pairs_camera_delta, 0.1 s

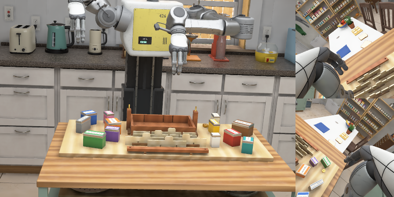R -289 -261 1986, -5 96 27, 18 28 -94, 104, tips 9 -10 133, 26 112 135, 7 113 135, -11 43 71. L 110 -118 1904, -4 97 25, -11 -25 96, 50, tips 13 -19 134, 26 -87 135, 6 -84 135, -11 -44 72. Base. Camera 715, 5 -96 -27

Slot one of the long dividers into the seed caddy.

R: position x=+0 y=+0 z=+0 thumb thumb_x=+0 thumb_y=+0 thumb_z=+0 index index_x=+0 index_y=+0 index_z=+0 ring ring_x=+0 ring_y=+0 ring_z=+1 | L: position x=-25 y=+38 z=-16 rotation rx=-1.8 ry=+1.3 rz=+0.6 grip=-17 thumb thumb_x=+1 thumb_y=-8 thumb_z=+0 index index_x=+0 index_y=+11 index_z=+0 middle middle_x=+0 middle_y=+11 middle_z=+0 ring ring_x=+0 ring_y=+0 ring_z=+0 | base forward=+0 left=+0 turn_left=+0.0
